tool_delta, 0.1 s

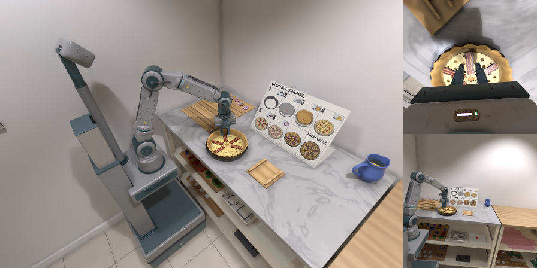R 59 769 878, 0 100 0, 100 0 9, 26. Base. Camera 820, -7 65 75, 99 10 0

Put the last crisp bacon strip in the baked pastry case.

R532507479500500511506 B500500500
